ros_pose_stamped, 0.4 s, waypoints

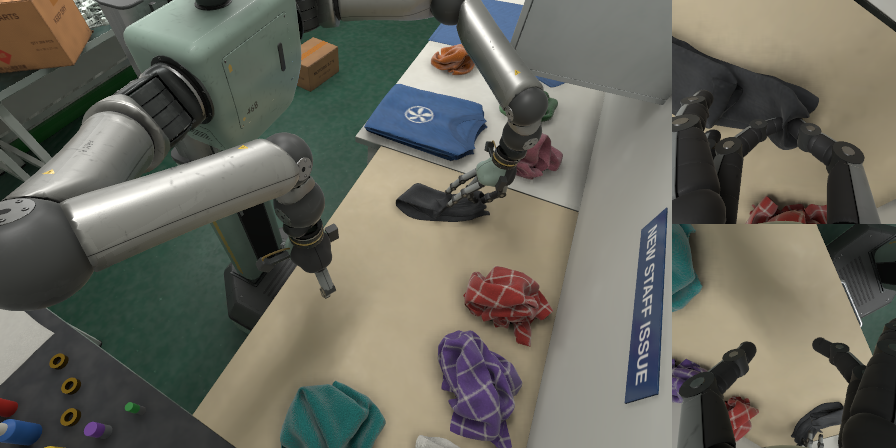R 383 -245 945, 2 0 -100, -87 50 -2, 59, tips 0 -39 145, 23 100 132, 0 38 147, -23 103 129. L 612 209 828, -12 -4 -99, 90 41 -12, 0, tips 0 12 143, 23 -78 145, 0 -6 144, -23 -78 145. Base. Camera 608 -506 1592, -32 49 -81, 87 49 -4
right_pose: {position: {x: 0.3828, y: -0.2452, z: 0.9447}, orientation: {x: -0.500, y: 0.866, z: -0.008, w: 0.009}}
right_gripper: {position: 0.0593}
right_thumb: {thumb_x: 0.0000, thumb_y: -0.0391, thumb_z: 0.1449}
right_index: {index_x: 0.0230, index_y: 0.0999, index_z: 0.1316}
right_middle: {middle_x: 0.0000, middle_y: 0.0379, middle_z: 0.1465}
right_ring: {ring_x: -0.0230, ring_y: 0.1025, ring_z: 0.1289}
left_pose: {position: {x: 0.6123, y: 0.2088, z: 0.8275}, orientation: {x: -0.540, y: -0.840, z: 0.048, w: 0.038}}
left_gripper: {position: 0.0003}
left_thumb: {thumb_x: 0.0000, thumb_y: 0.0122, thumb_z: 0.1431}
left_index: {index_x: 0.0230, index_y: -0.0777, index_z: 0.1453}
left_middle: {middle_x: 0.0000, middle_y: -0.0058, middle_z: 0.1436}
left_ring: {ring_x: -0.0230, ring_y: -0.0779, ring_z: 0.1453}
base: {forward: 0.0000, left: 0.0000, turn_left: 0.000}

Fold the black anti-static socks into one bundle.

right_pose: {position: {x: 0.3830, y: -0.2451, z: 0.9446}, orientation: {x: -0.500, y: 0.866, z: -0.008, w: 0.009}}
right_gripper: {position: 0.0599}
right_thumb: {thumb_x: 0.0000, thumb_y: -0.0394, thumb_z: 0.1449}
right_index: {index_x: 0.0230, index_y: 0.1034, index_z: 0.1282}
right_middle: {middle_x: 0.0000, middle_y: 0.0376, middle_z: 0.1465}
right_ring: {ring_x: -0.0230, ring_y: 0.1026, ring_z: 0.1289}
left_pose: {position: {x: 0.6099, y: 0.2074, z: 0.8393}, orientation: {x: -0.540, y: -0.839, z: 0.049, w: 0.038}}
left_gripper: {position: 0.0000}
left_thumb: {thumb_x: 0.0000, thumb_y: -0.0066, thumb_z: 0.1337}
left_index: {index_x: 0.0230, index_y: -0.0773, index_z: 0.1455}
left_middle: {middle_x: 0.0000, middle_y: 0.0211, middle_z: 0.1271}
left_ring: {ring_x: -0.0230, ring_y: -0.0776, ring_z: 0.1454}
